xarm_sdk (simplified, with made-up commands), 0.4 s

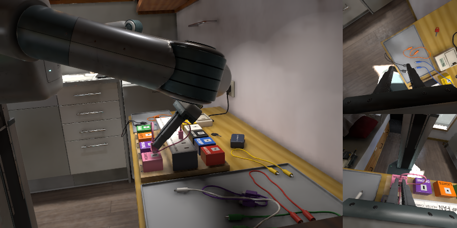R 411 -88 96, -69 2 -72, 1 100 1, 11. L 398 491 213, -1 0 -100, 94 -35 -1, 46. Base. Camera 334 -862 400, 16 95 -26, 98 -18 -6
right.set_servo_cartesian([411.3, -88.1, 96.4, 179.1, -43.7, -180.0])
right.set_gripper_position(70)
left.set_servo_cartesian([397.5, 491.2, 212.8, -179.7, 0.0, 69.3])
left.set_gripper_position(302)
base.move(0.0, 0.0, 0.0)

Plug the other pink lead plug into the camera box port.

right.set_servo_cartesian([411.6, -88.0, 82.8, 178.2, -43.9, -179.4])
right.set_gripper_position(3)
base.move(0.0, -0.1, 0.0)
